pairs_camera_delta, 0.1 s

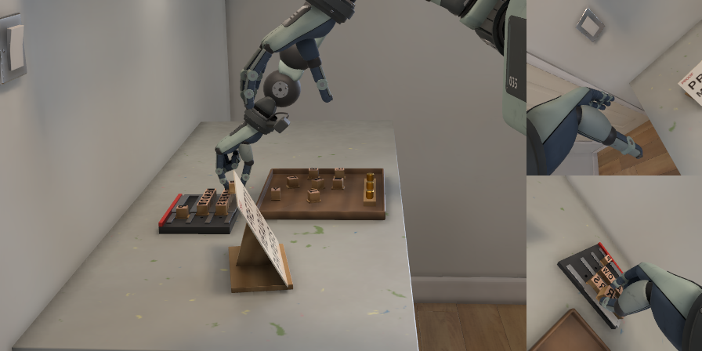R -55 14 1673, 4 97 25, -100 4 2, 7, tips 13 26 104, 13 53 105, 6 38 53, -8 36 47. L 31 -100 1112, 4 96 27, 100 -6 8, 81, tips 13 10 103, 18 -89 104, 3 -89 105, -11 -90 102. Base. Camera 540, -4 -96 -28

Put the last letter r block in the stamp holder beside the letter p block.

R: position x=-53 y=+13 z=-30 rotation rx=-0.4 ry=+4.1 rz=+1.3 grip=-7 thumb thumb_x=+2 thumb_y=+13 thumb_z=-4 index index_x=+2 index_y=-13 index_z=-4 middle middle_x=+0 middle_y=+0 middle_z=+0 ring ring_x=+0 ring_y=+0 ring_z=+0 | L: position x=+0 y=+0 z=+0 rotation rx=+0.0 ry=+0.0 rz=-0.1 | base forward=+0 left=+0 turn_left=+0.0
